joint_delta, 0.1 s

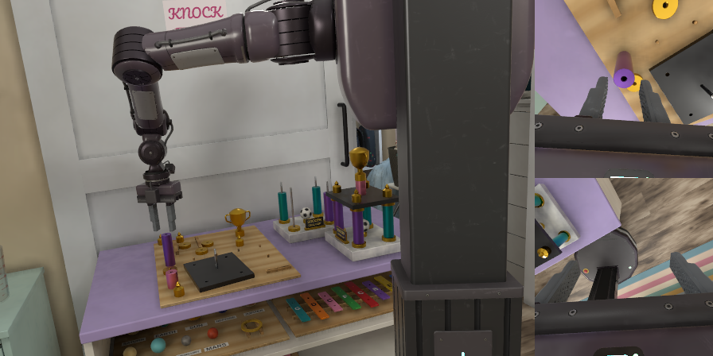R joints 120 46 -112 121 -79 17 163, 407 -176 335, 0 0 -100, 0 -100 0, 110. L joints 94 93 -125 78 -60 5 -112, 306 625 122, 0 0 -100, -16 -99 0, 38. Torso joints 817. Base. Camera -740 181 459, 97 14 -21, 12 -99 -9

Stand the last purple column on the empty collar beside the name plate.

L493493494495512505505500 B500500500
